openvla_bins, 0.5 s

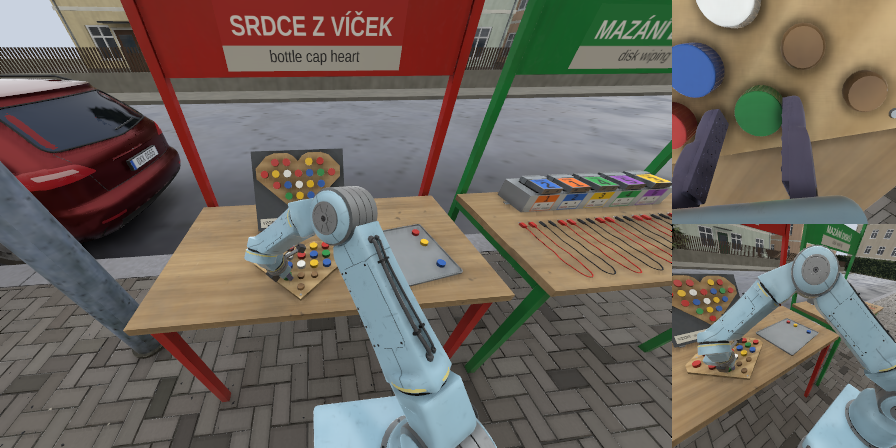R -163 184 782, 23 57 79, 78 38 -50, 42. Base. Camera 658, 0 -79 -62

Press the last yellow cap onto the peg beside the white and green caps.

141 107 115 128 128 128 147 128 128 128
